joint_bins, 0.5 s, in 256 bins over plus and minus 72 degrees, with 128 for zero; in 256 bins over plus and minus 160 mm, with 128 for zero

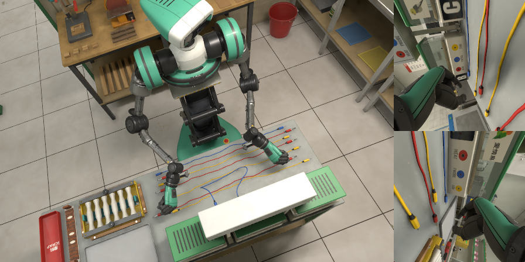R joints 26 32 -30 89 -23 -67 5, 584 -384 81, 15 -84 -52, 99 17 1, 9, tips 15 30 125, 16 64 125, 6 44 74, -10 41 66, -22 39 59. L joints 17 14 -24 93 -42 -70 -1, 557 286 71, 17 84 -52, -98 18 -3, 8, tips 15 -30 124, 15 -64 125, 6 -43 74, -10 -40 66, -22 -39 60. Torso joints 335. Base. Camera 927 -149 1370, -46 4 -88, 33 94 -12

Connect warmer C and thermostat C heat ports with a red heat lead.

134 121 126 111 121 123 139 23 128 128 128 128 128 128 128 128 128 128 128 128 128 128 128 135 129 125 116 128 119 140 22 128 128 128 128 128 128 128 128 128 128 128 128 128 128 128 128 128 128 128
